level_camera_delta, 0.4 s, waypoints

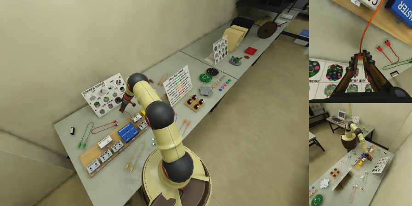R -320 1000 672, -43 90 -2, -28 -15 -95, 15. Base. Camera 1086, 0 80 60, 100 0 0

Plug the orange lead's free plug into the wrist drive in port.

R536396483511475466485
